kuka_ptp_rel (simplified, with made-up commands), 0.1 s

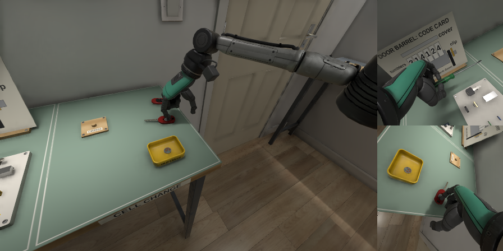R joints 116 37 -98 83 113 -69 -44, 586 -102 887, 5 -21 -98, 9 98 -20, 45, tips 15 4 123, 15 86 124, 6 43 74, -10 40 66, -22 39 60. L joints 110 98 -77 106 -84 67 -155, 499 441 972, 4 -29 -96, -98 -17 1, 2, tips 18 -33 107, 19 -57 108, 7 -44 68, -10 -41 61, -20 -38 55. Torso joints 145. Base. Head -14 27. Camera 200 -22 1188, 71 -21 -67, -23 -97 6

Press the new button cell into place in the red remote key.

R: PTP_REL {A1 -0.22, A2 -0.06, A3 -0.04, A4 0.01, A5 -0.14, A6 0.21, A7 0.02}
R: GRIP(49.2)
L: GRIP(0.0)
